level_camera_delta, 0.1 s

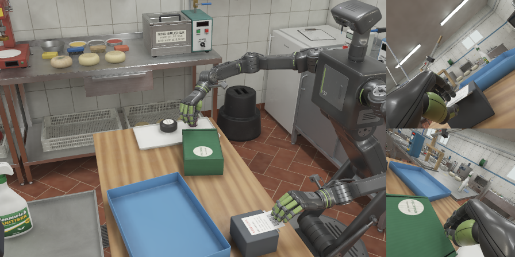R -1 786 1432, -10 92 -38, -62 -35 -70, 0, tips 14 42 123, 21 52 125, 4 51 125, -13 59 121, -27 53 109. L 272 838 912, -72 64 -24, 61 76 20, 14, tips 15 -31 124, 21 -60 125, 4 -59 125, -13 -61 121, -28 -60 109. Base. Camera 1786, 0 50 87, 100 -1 0

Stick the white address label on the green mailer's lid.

R490500510501494508500t501502500i500497499m499500500r500501500l500500500 L501497501500500500493t500497500i500504500m500505500r500505500l500506500 B500500500
